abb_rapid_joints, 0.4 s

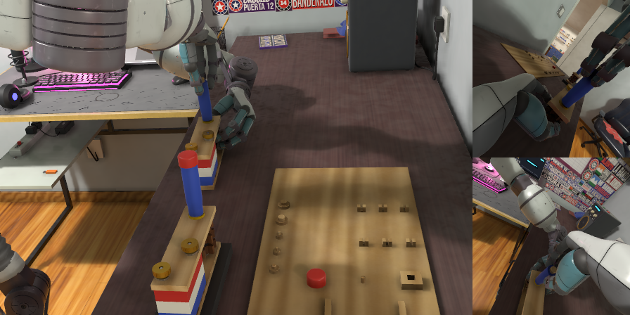R joints 91 21 -97 104 67 -47 20, 571 192 183, -1 0 -100, 35 93 -1, 18, tips 21 36 153, 34 76 155, 8 74 154. L joints 54 45 -67 65 142 -74 -34, 580 199 44, -69 -61 -38, -67 74 1, 37, tips 22 -28 153, 30 -85 154, 6 -87 154. Torso joints 549. Base. Camera 666 -1069 634, -2 89 -46, 100 -2 -10
T_ROB_R: MoveAbsJ [91.1,21.3,-97.1,103.6,66.9,-46.8,19.9], vmax, fine, tool0;
T_ROB_R: g_MoveTo 18.4;
T_ROB_R: Set_thumb [20.7,36.4,153.0];
T_ROB_R: Set_index [33.6,76.1,154.7];
T_ROB_R: Set_middle [8.3,74.3,153.6];
T_ROB_L: MoveAbsJ [54.0,44.8,-66.6,65.3,141.9,-74.0,-34.0], vmax, fine, tool0;
T_ROB_L: g_MoveTo 37.3;
T_ROB_L: Set_thumb [21.7,-28.3,153.0];
T_ROB_L: Set_index [29.9,-84.8,154.0];
T_ROB_L: Set_middle [6.3,-87.3,154.0];
Set_torso [548.8];
Set_base [0.0,0.0,0.0];

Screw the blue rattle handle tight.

T_ROB_R: MoveAbsJ [86.4,18.7,-93.6,109.6,41.4,-68.5,64.1], vmax, fine, tool0;
T_ROB_R: g_MoveTo 3.8;
T_ROB_R: Set_thumb [23.2,49.8,149.1];
T_ROB_R: Set_index [32.1,68.0,152.4];
T_ROB_R: Set_middle [8.2,69.9,151.4];
T_ROB_L: MoveAbsJ [54.0,44.8,-66.6,65.4,141.8,-73.9,-34.0], vmax, fine, tool0;
T_ROB_L: g_MoveTo 22.6;
T_ROB_L: Set_thumb [23.3,-44.1,150.0];
T_ROB_L: Set_index [30.2,-75.8,151.8];
T_ROB_L: Set_middle [6.4,-80.6,151.3];
Set_base [0.1,0.0,0.0];
